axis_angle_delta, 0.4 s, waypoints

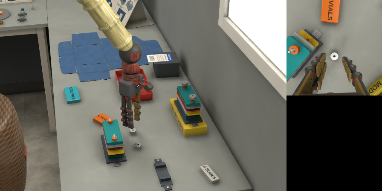R 599 107 67, 0 0 -100, 72 69 0, 44. Base. Camera 361 -1373 1059, 16 84 -51, 98 -19 -1

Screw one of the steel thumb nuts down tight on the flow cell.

position: 0.1 0.0 -3.9; rotation: 0.25 -0.49 -0.84 0.3
base: 0.0 0.0 0.0
